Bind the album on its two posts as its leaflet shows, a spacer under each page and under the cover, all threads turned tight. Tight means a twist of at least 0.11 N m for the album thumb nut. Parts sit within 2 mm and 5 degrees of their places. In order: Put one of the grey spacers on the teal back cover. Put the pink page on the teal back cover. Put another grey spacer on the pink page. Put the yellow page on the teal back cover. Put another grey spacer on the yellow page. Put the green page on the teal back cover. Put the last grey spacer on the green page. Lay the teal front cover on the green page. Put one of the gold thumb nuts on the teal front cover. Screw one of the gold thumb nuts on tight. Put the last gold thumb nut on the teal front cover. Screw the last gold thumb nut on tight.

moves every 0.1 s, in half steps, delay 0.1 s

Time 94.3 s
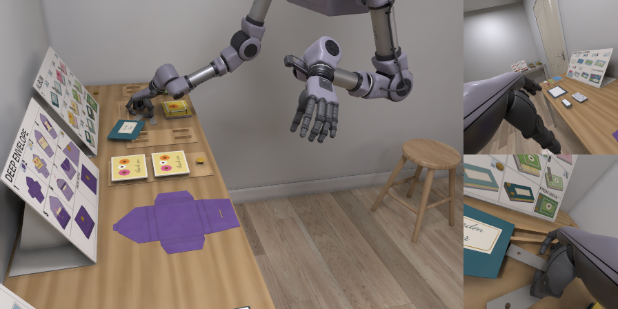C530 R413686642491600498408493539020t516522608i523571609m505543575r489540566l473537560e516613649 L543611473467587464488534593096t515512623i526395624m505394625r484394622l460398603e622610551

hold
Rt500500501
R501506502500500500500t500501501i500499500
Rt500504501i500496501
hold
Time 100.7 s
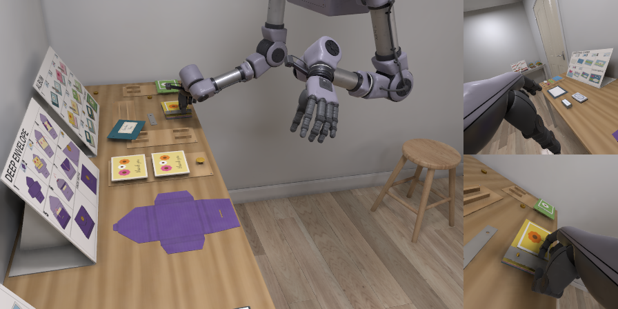C530 R455681646491600503487496599010t515527608i522561609m505545564r488542558l472539552e540616642 L544611473467587464488534593096t515512623i526395624m505394625r484394622l460398603e622610551

hold
R502500499
hold
hold
R500506500
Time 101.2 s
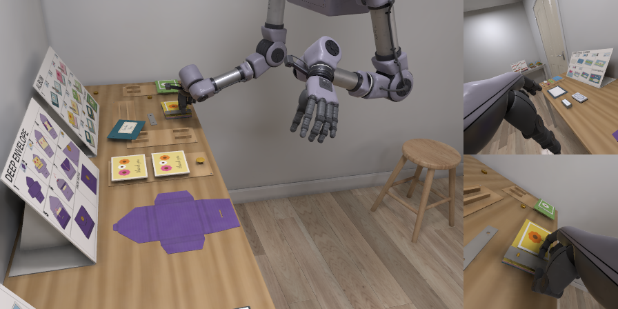C530 R455681646491600503487496599010t516527608i522561609m505545564r488542558l472539552e540616642 L544611473467587464488534593096t515512623i526395624m505394625r484394622l460398603e622610551

R500510500
R500510500
R500506500
R500504500
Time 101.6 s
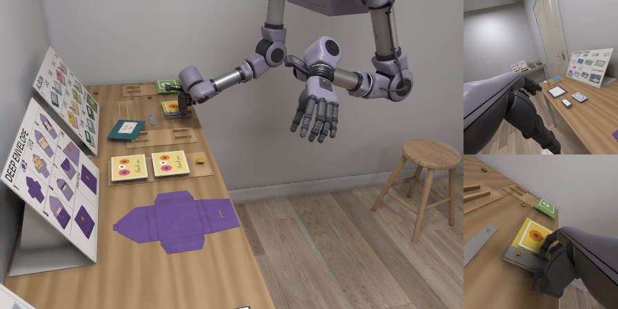C530 R455683646491600503487496599010t516527608i522561609m505545564r488542558l472539552e539616641 L544611473467587464488534593096t515512623i526395624m505394625r484394622l460398603e622610551

hold
hold
hold
Rt501502499i500498499
Rt501500500i500499500
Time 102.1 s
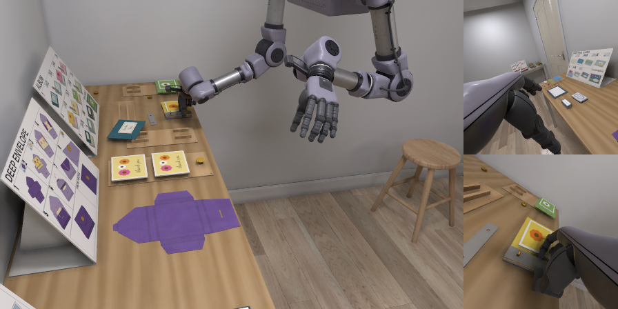C530 R455683646491600503487496599010t516527608i522561609m505545564r488542558l472539552e539616641 L544611473467587464488534593096t515512623i526395624m505394625r484394622l460398603e622610551

Rt500499500i500501500
hold
Rt499498500i500502500
Rt500496500i501506500m500499505r500499504l500499503
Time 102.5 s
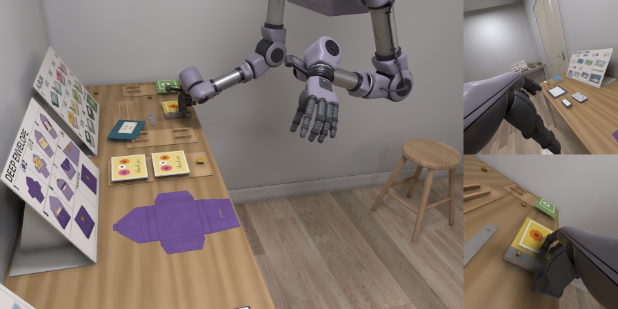C530 R455683646491600503487496599012t516526608i522562609m505545564r488542558l472539552e539616641 L544611473467587464488534593096t515512623i526395624m505394625r484394622l460398603e622610551

Rt500496500i501507500m500500506r500499505l500499505
Rt500499500m500500506r500498506
Rm500500505r500499504l500499504
Ri500501500m500499504r500499503
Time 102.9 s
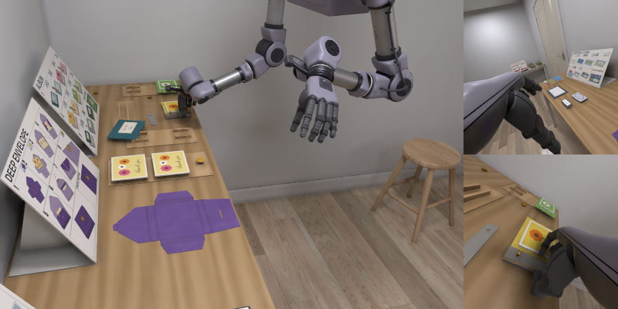C530 R455683646491600503487496599018t515523608i523568609m505544571r489540564l473538557e539616641 L544611473467587464488534593096t515512623i526395624m505394625r484394622l460398603e622610551

R500496500r500500502
R500488500l500500501
R500474500
R500456500
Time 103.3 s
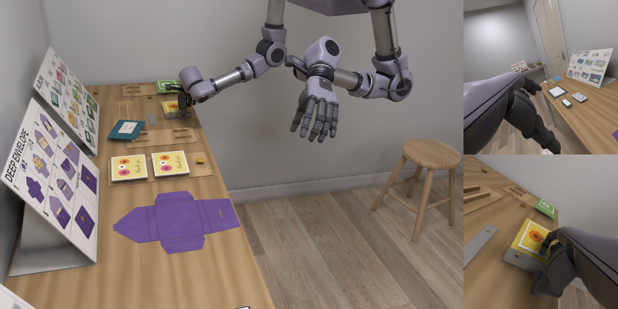C530 R455681646491600503487496599017t515524608i523569609m505543574r489540566l473537559e540616642 L544611473467587464488534593096t515512623i526395624m505394625r484394622l460398603e622610551

R500444500
R500444500
R500460500
R500480500
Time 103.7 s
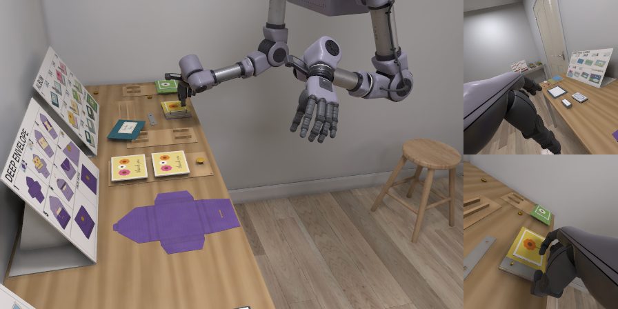C530 R455670646490600503486496599017t515524608i523569609m505543574r489540566l473537559e541616642 L544611473467587464488534593096t515512623i526395624m505394625r484394622l460398603e622610551

hold
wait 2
Rt500499501i500503501m500501501
Rt499488510i501518506m500502511r500500506l500500501
Rt499469514i504539505m500526534r500509528l501499514
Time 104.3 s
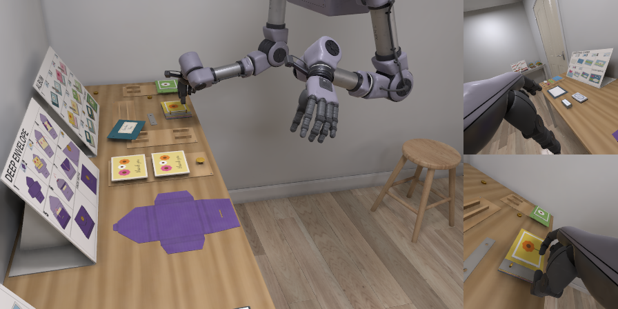C530 R455669646491600503486496599020t515523609i523571610m505544575r489540566l473537559e541616642 L544611473467587464488534593096t515512623i526395624m505394625r484394622l460398603e622610551

Rt499452504i504547498m500568536r497547546l496522540
Rt501455490i504542488m500584516r493585530l487564538
Rt501470486i503525489r493574508l482585505
Rm500526491r496541491l486563481
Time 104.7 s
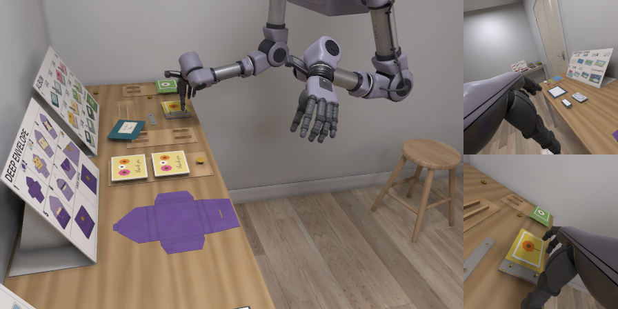C530 R455670646491600503486496599096t515473616i528626608m505618612r484604614l465580606e541616642 L544611473467587464488534593096t515512623i526395624m505394625r484394622l460398603e622610551

Rt500492493m500508496r498516492
Rt500496496r499509494l498507492
hold
R497492502500500503500t500507506i500497503m500496503r500497504l501498503
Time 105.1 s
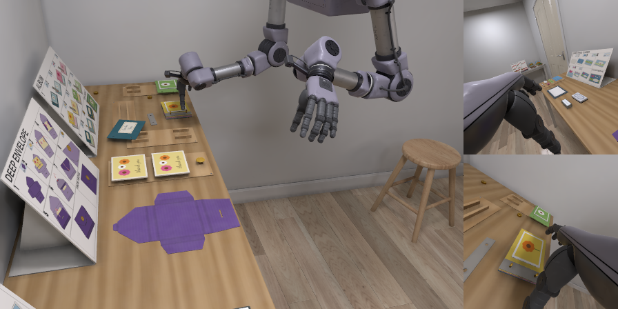C530 R455669646491600503486496599096t515463608i529632604m505633606r481632603l455625582e541616642 L544611473467587464488534593096t515512623i526395624m505394625r484394622l460398603e622610551

R490476510499498508500t500509508i499494506m500493506r501492508l501494507
R477464523501492519500i499491508m500490508r501489510l502492509
R462464539504484534500t500507504i499490509m500489509r501489509l502491509
R454474552511474539500i499489508m500489508r501494504l502491508
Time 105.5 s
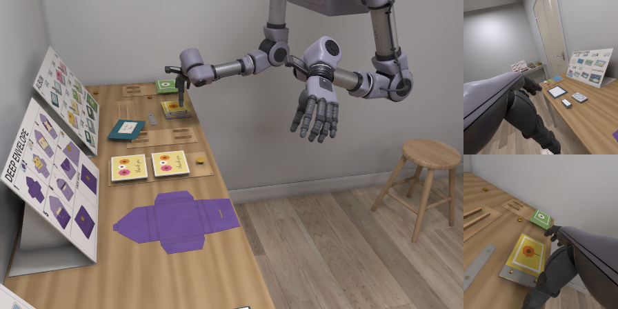C530 R451664649481598502483494598096t515471615i528625612m505625613r482623611l457618591e544616647 L543611473467587464488534593096t515512623i526395624m505394625r484394622l460398603e622610551

R453484562519464538500i499494504m500496503r501494504l501497503
R456492570525458529500i499495503m500496503l501497503
R462498574532454517500
R467500578533452506500t500501500
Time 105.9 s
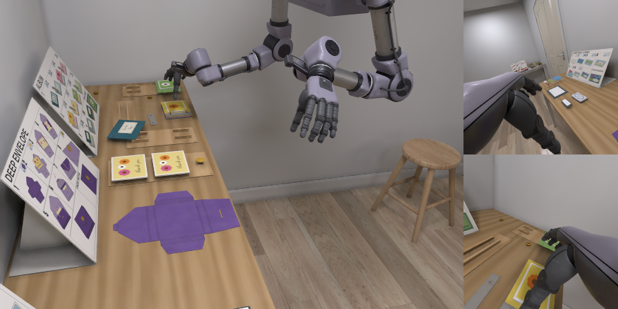C530 R441661662458591507462476589096t515476618i527616618m505617619r483616616l458612596e547614664 L544611473467587464488534593096t515512623i526395624m505394625r484394622l460398603e622610551

R473504580531452495500t500503500
R478506584528452488500t500503501i500497501m500498500
R480508585526450482500t499500500i500500501m500501500
R482508582521450478500t499500500m500501500
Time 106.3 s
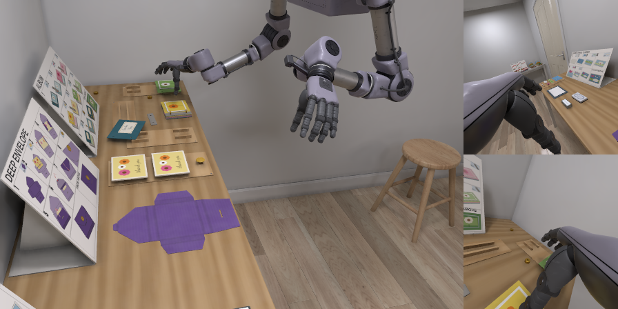C530 R436662678459590512434461564096t515479618i527613619m505614620r483615617l458610598e545606686 L544611473467587464488534593096t515512623i526395624m505394625r484394622l460398603e622610551

R485510582516450474500i500501500m500501500
R486510581512450472500t500501500
R487512582506448471500
R489514574502452474500
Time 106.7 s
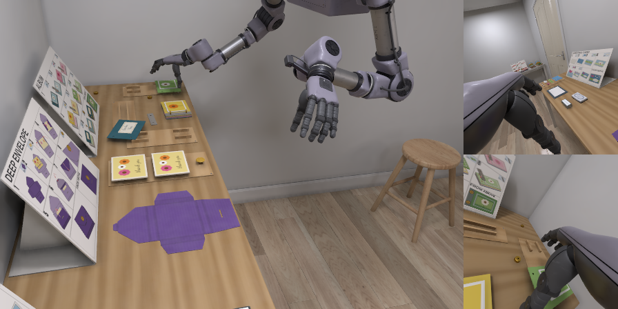C530 R433664695472596510410471531096t515479618i527614620m505616620r483615617l458610598e539591706 L544611473467587464488534593096t515512623i526395624m505394625r484394622l460398603e622610551

R492512562498458480500
R493512549496466483500
R494512543496470483500
R492512537496474488500
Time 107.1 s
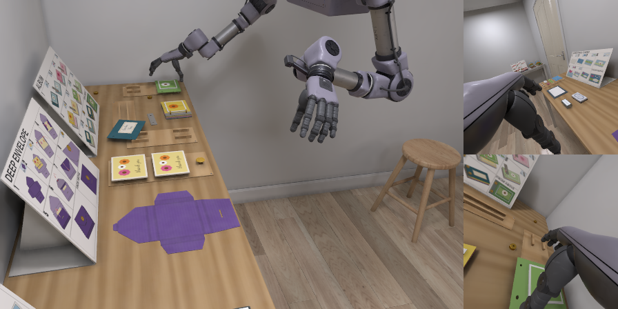C530 R432667707485599502401485504096t515479618i527614620m505616620r483615617l458610598e532582713 L544611473467587464488534593096t515512623i526395624m505394625r484394622l460398603e622610551

R495512531496478491500
R497516527496482491500
R498516526496482491500
R498516526496482491500
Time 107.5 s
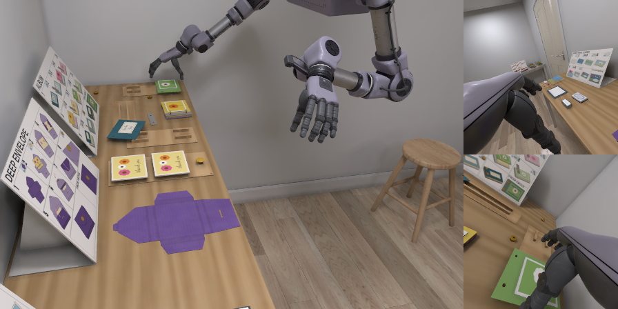C530 R431670713492600497401492489096t515479618i527614620m505616620r483615617l458610598e525579715 L544611473467587464488534593096t515512623i526395624m505394625r484394622l460398603e622610551

R498516526495482493500
R496522518495484493500
R497524510497488495500
R500518503
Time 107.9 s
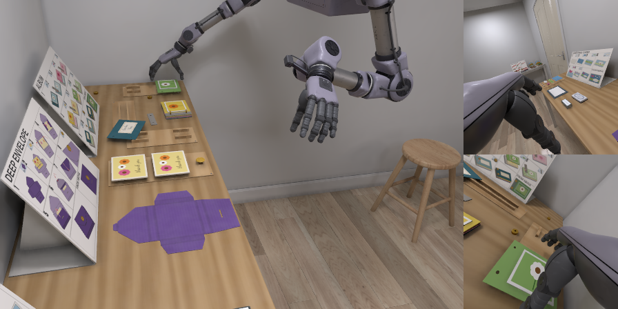C530 R430674717497600493403495478096t515479618i527614620m505616620r483615617l458610598e518578713 L544611473467587464488534593096t515512623i526395624m505394625r484394622l460398603e622610551

R501506502499498498500
R501500502
hold
hold
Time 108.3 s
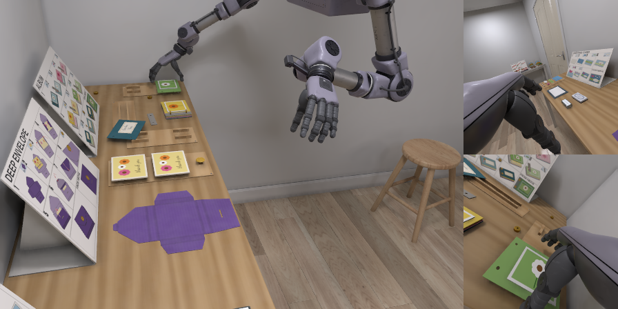C530 R430675717498600492403496476096t515479618i527614620m505616620r483615617l458610598e517579712 L544611473467587464488534593096t515512623i526395624m505394625r484394622l460398603e622610551

R501514502
R501526502
R500530500498500501500
R500524500
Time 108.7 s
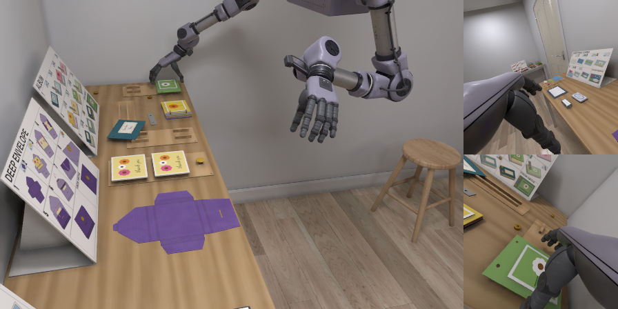C530 R430679718498600492403496476096t515479618i527614620m505616620r483615617l458610598e515582709 L544611473467587464488534593096t515512623i526395624m505394625r484394622l460398603e622610551

R498518501
R499514498
hold
hold
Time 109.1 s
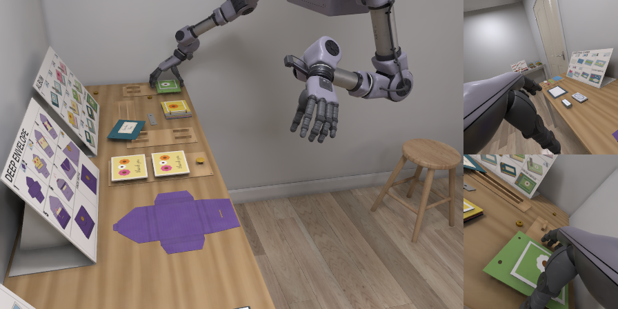C530 R430682717497600491403495476096t515479618i527614620m505616620r483615617l458610598e513585706 L544611473467587464488534593096t515512623i526395624m505394625r484394622l460398603e622610551

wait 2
Ri500498501m500498501r500498501
Rt501505502i499495502m500495501r500495502
Rt501508504m500495501
Rt501504502i499495502m500495501r500495502
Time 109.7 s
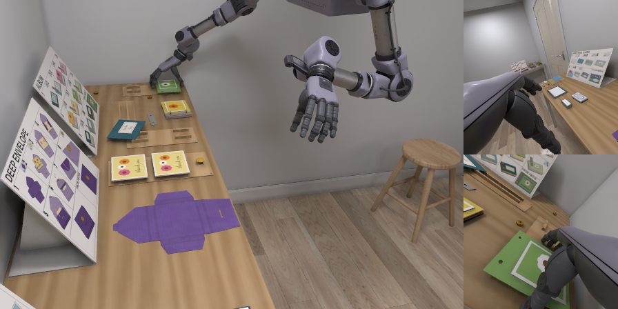C530 R430682717497600492403495476096t515482619i527611621m505612621r483612618l458610598e513585707 L544611473467587464488534593096t515512623i526395624m505394625r484394622l460398603e622610551

Rt500502501i499495502m500495501r500495501
Ri499495502m500495501r500495501
Rt500501501i499495502m500496501r500495501
Rt501503501i499495501m500496501r500495501
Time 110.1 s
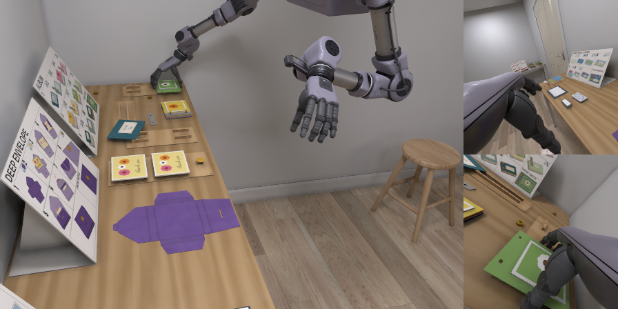C530 R430682717497600492403495476096t516485621i526606623m505607622r484606619l458610598e513584707 L544611473467587464488534593096t515512623i526395624m505394625r484394622l460398603e622610551

Rt501504501i499495501m500496501r500495501
Rt501506502i499495501r500495501
Rt501509503m500497501r500495501
Rm500497501
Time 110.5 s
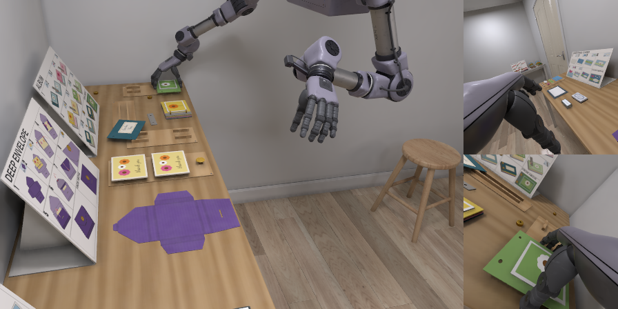C530 R430682717497600492403495476096t517485622i526603624m505602623r484602621l458610598e513584707 L544611473467587464488534593096t515512623i526395624m505394625r484394622l460398603e622610551

Rt500509503i500495501
R502496499t500510503
R502490499t500512503
R501484502
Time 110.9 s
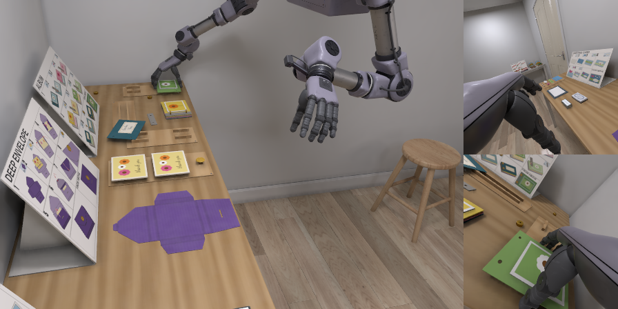C530 R430681717497600492403495476096t517485622i526602624m505602624r484601621l458610598e514584708 L544611473467587464488534593096t515512623i526395624m505394625r484394622l460398603e622610551

R498476501
R499468488502500503500
R500462473505500504500
R502466454507500507500
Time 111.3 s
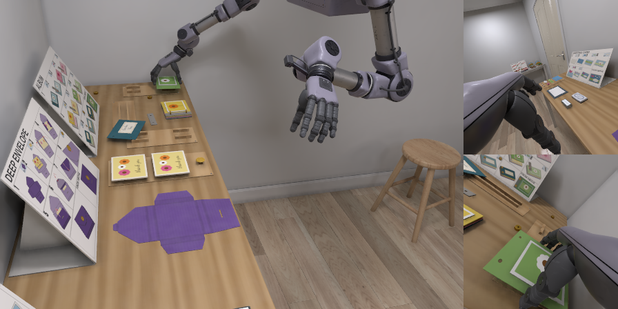C530 R430675715496600494403495476096t517487622i526603624m505603624r484602621l458610598e519579713 L544611473467587464488534593096t515512623i526395624m505394625r484394622l460398603e622610551

R500472441508500511500
R499476432508500514500
R498478425506500515500
R500480417507500517500
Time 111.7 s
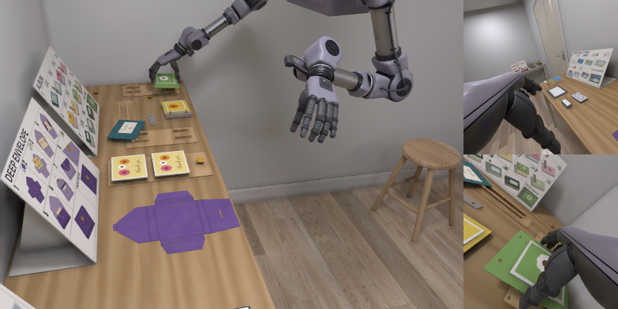C530 R430669703488599499404488475096t517487622i526603624m505603624r484602621l458610598e528582713 L544611473467587464488534593096t515512623i526395624m505394625r484394622l460398603e622610551

R501484411507500517500
R503486400507500520500
R501486391506500523500
R504488384503500522500
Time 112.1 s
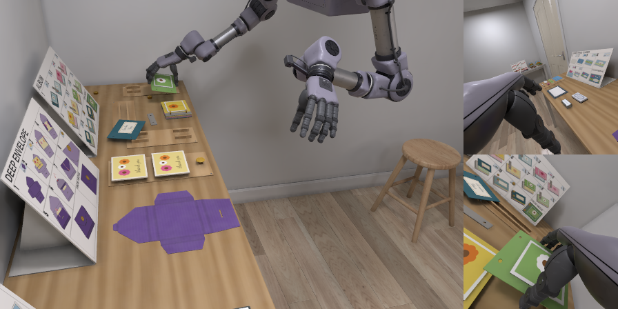C530 R430666683475597505406477474096t517487622i526603624m505603624r484602621l458610598e536592705 L544611473467587464488534593096t515512623i526395624m505394625r484394622l460398603e622610551

R504488382501498522500
R511492387496498515500
R518494397493496507500
R530504439492496489500
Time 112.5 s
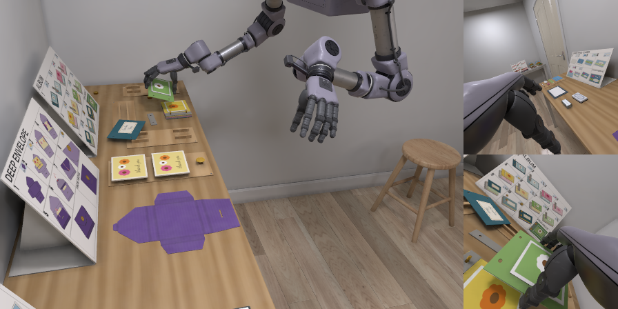C530 R432664660464593503410466474096t517487622i526603624m505603624r484602621l458610598e544603690 L544611473467587464488534593096t515512623i526395624m505394625r484394622l460398603e622610551

R544516489491496470500
R548532533490496458500
R545546554488496455500
R532548549490496465500
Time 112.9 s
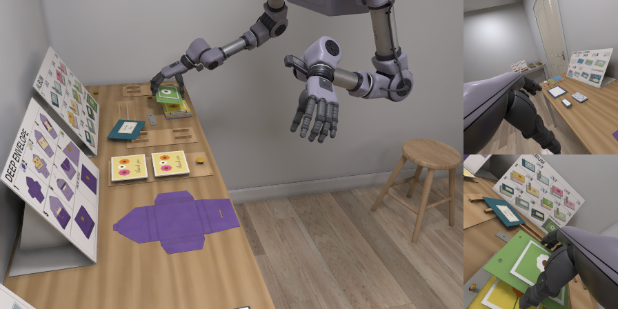C530 R442671662489599495404488473096t517487622i526603624m505603624r484602621l458610598e543599696 L544611473467587464488534593096t515512623i526395624m505394625r484394622l460398603e622610551

R516540530493498480500i500496501
R505528511
Rt500508502
hold
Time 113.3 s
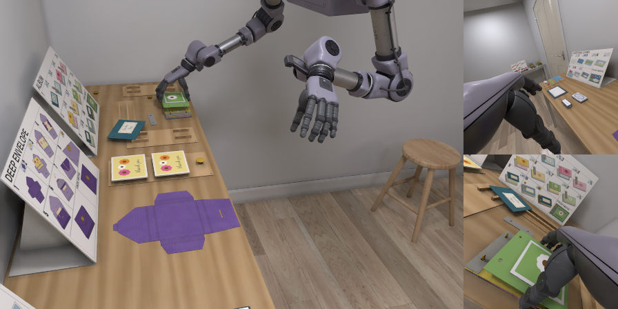C530 R444677666498600492404495472096t518487622i526604623m505603624r484602620l458610598e541598698 L544611473467587464488534593096t515512623i526395624m505394625r484394622l460398603e622610551

hold
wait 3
R506500484500498497500
R510502469499496496500
R511502463499496496500
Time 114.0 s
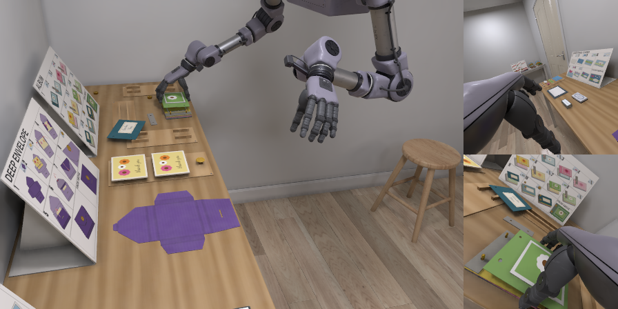C530 R445677664499600492404497472096t518486622i526604623m505603624r484602621l458610598e541599696 L544611473467587464488534593096t515512623i526395624m505394625r484394622l460398603e622610551

R509504471
R504504485500498497500
R501506494
R497504500
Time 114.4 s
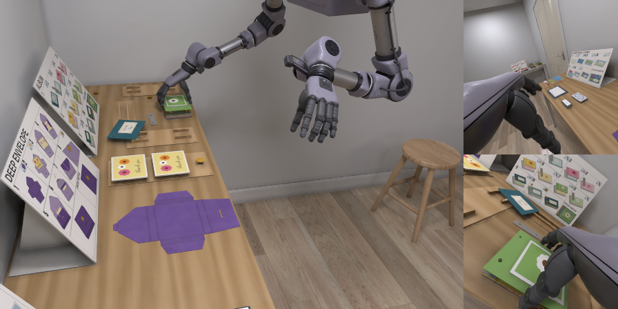C530 R447677659501600492405499470096t518486622i526604623m505603624r484602621l458610598e542602693 L544611473467587464488534593096t515512623i526395624m505394625r484394622l460398603e622610551

R499504498
R502504499
hold
hold
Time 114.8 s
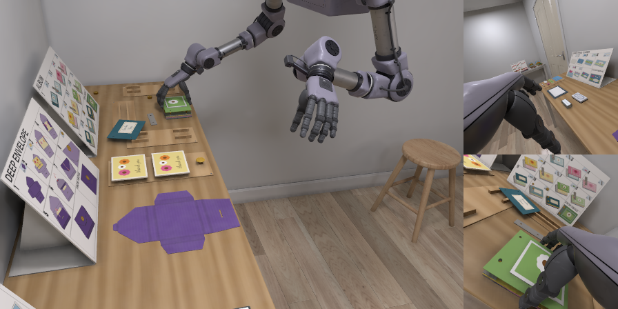C530 R447678659501600492405499470096t518486622i526604623m505603624r484602621l458610598e542602693 L544611473467587464488534593096t515512623i526395624m505394625r484394622l460398603e622610551

R500500503
R498502501
hold
R500500497
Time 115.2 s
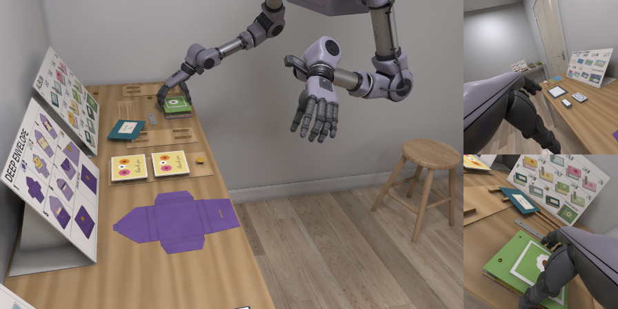C530 R446679660501600492405499470096t518486622i526604623m505603624r484602621l458610598e542602693 L544611473467587464488534593096t515512623i526395624m505394625r484394622l460398603e622610551

R502500499
hold
R501502502
R498504501
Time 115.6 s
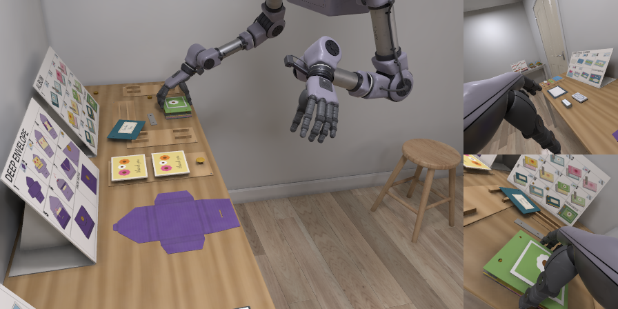C530 R447679659501600492405499470096t518486622i526604623m505603624r484602621l458610598e542602693 L544611473467587464488534593096t515512623i526395624m505394625r484394622l460398603e622610551

R500504500
R499504498
hold
hold
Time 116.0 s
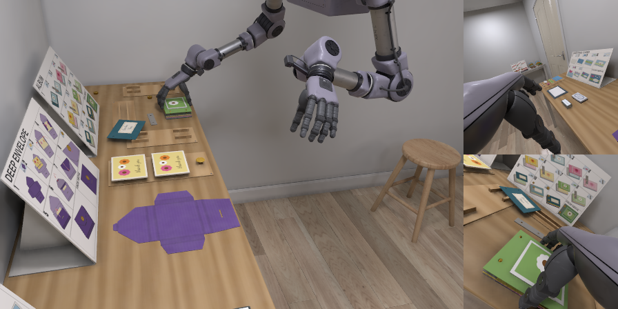C530 R447680659501600492405499470096t518486622i526604623m505603624r484602621l458610598e542603692 L544611473467587464488534593096t515512623i526395624m505394625r484394622l460398603e622610551

hold
R500504500
R500510500
R500512500
R500508500
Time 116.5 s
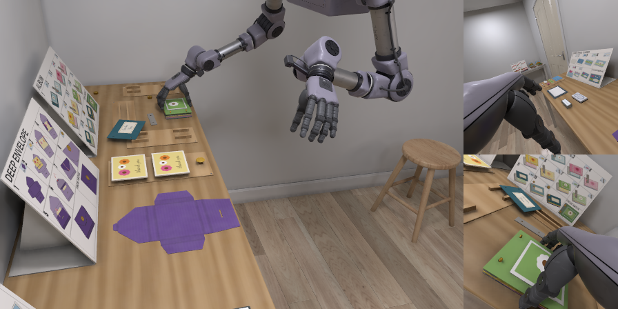C530 R446681659501600492405499470096t518486622i526604623m505603624r484602621l458610598e542603691 L544611473467587464488534593096t515512623i526395624m505394625r484394622l460398603e622610551

hold
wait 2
Rt500504501i500498500m500499500r500498500
Rt500499500i500500501m500500501r500500501
Ri500501500m500501500r500501500l500501500
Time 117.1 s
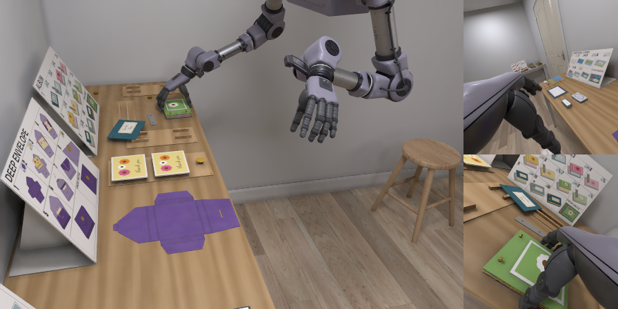C530 R446682659501600492405499470096t518486622i526604623m505603624r484602620l458610598e542603691 L544611473467587464488534593096t515512623i526395624m505394625r484394622l460398603e622610551

R500502500l500501499
Rt501500500i500501500m500501500r500501500l500502499
R500500500t500499500m500501500r500501500l499503498
Rt500496499i500504500m500504500r500505500l499506495
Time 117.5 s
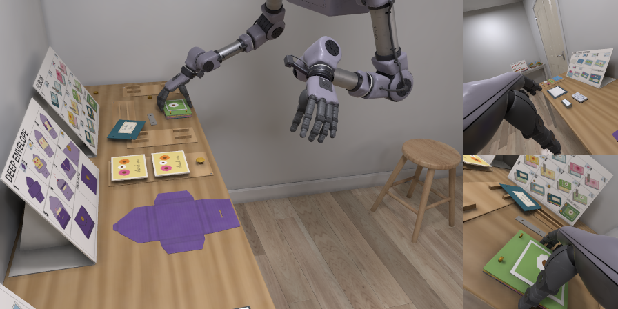C530 R447682659501600492405499470096t518484622i526606623m505605624r484604621l458611597e542603691 L544611473467587464488534593096t515512623i526395624m505394625r484394622l460398603e622610551

Rt498497498i501505498m500506499r499506499l499506495
Rt498496497i501506497m500508497r499508497l499506494
Rt498498498l499505495
hold
